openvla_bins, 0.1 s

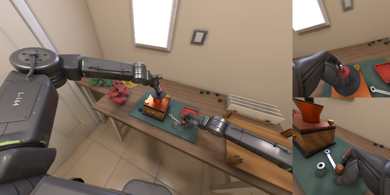R 229 155 599, -45 59 67, 16 -68 71, 25, tips 12 13 104, 12 65 105, 5 36 62, -8 34 55, -18 33 49. L 72 -46 567, 43 69 58, -17 69 -70, 17, tips 13 -18 104, 13 -59 105, 5 -37 59, -8 -34 53, -17 -33 48. Base. Camera 572, 0 -71 -70

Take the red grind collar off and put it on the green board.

128 128 128 128 128 128 81 128 128 128 128 128 128 128 128 128 128 128 128 128 128 128 128 128 128 128 128 128 7 128 128 128 128 128 128 128 128 128 128 128 127 128 128 127 128 128 128
